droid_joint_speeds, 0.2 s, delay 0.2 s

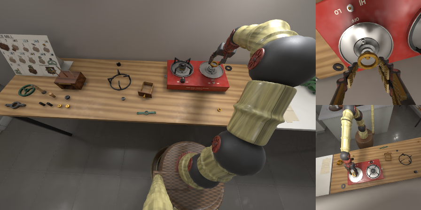R joints 17 14 24 79 6 39 -5, 733 -195 158, 41 -6 -91, 26 96 6, 57. Torso joints 112. Base. Camera 43 193 735, 47 2 -88, 5 -100 0

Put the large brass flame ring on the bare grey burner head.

[0.00, 0.04, 0.06, 0.03, 0.02, -0.13, -0.02, 0.63, 0.000, 0.000, 0.000, 0.00]
